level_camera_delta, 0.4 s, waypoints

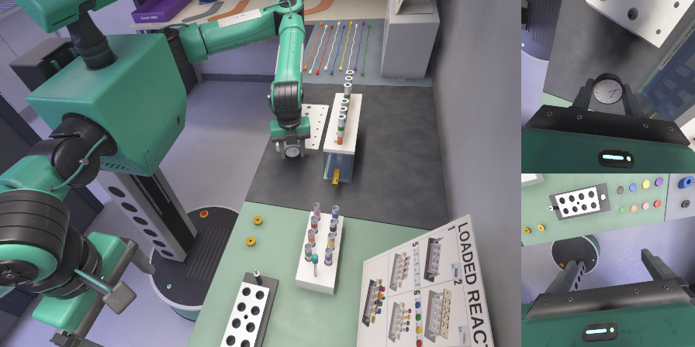R -268 427 148, 0 100 0, -28 0 -96, 110. L 3 653 664, 0 100 0, 100 0 0, 48. Base. Camera 748, -11 74 67, 99 15 0

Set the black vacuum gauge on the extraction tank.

R500500500 L526439476500448500490 B500500500
